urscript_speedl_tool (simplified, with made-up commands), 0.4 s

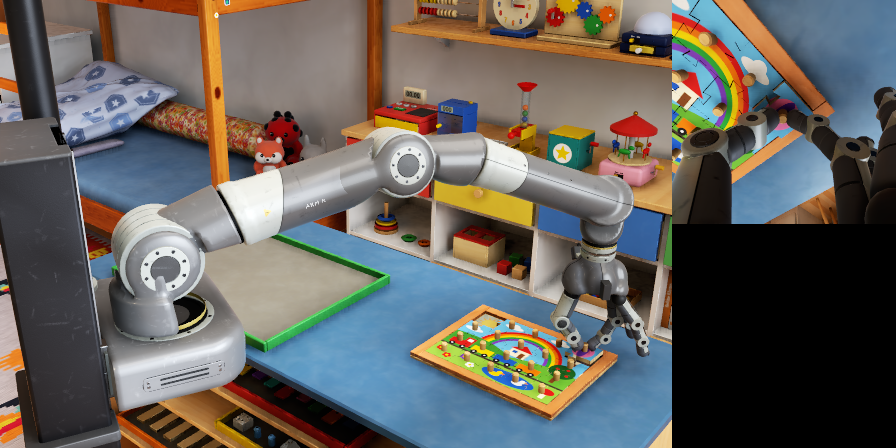R 454 797 1308, 0 100 2, 100 0 4, 6, tips 0 -17 175, 30 98 175, 0 12 178, -30 96 176. Base. Camera 845, -1 39 92, 100 2 0

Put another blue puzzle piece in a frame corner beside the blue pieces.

speedl(in_tool([0.000, 0.001, 0.025, 0.00, 0.00, 0.00]), a=5)
rq_move(255)
set_thumb([0.000, 0.000, 0.000])
set_index([0.000, 0.000, 0.000])
set_middle([0.000, 0.000, 0.000])
set_ring([0.000, 0.000, 0.000])
set_base([0.000, 0.000, 0.000])
